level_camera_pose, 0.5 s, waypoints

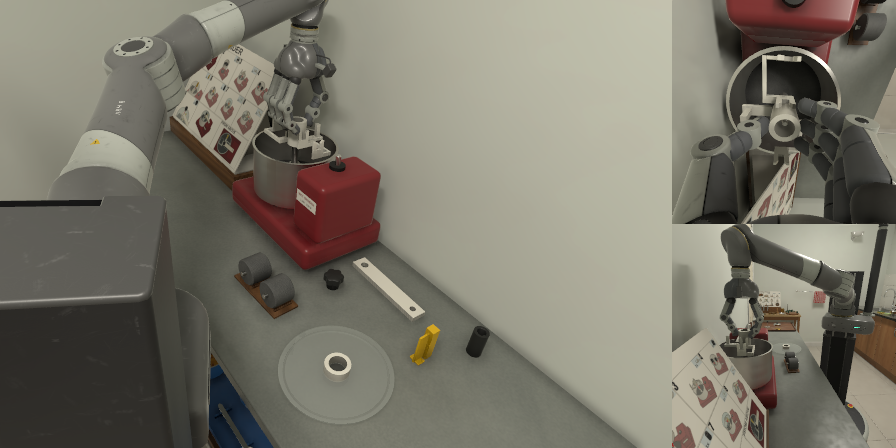R -39 428 1028, 0 100 -3, -78 -1 -63, 38, tips 0 -31 176, 30 27 178, 0 31 179, -30 26 178. Base. Camera 691, 7 57 82, 99 -12 0
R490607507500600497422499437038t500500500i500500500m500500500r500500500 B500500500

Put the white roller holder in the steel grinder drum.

R490617507500600497422499437024t500505499m500495499r500501500
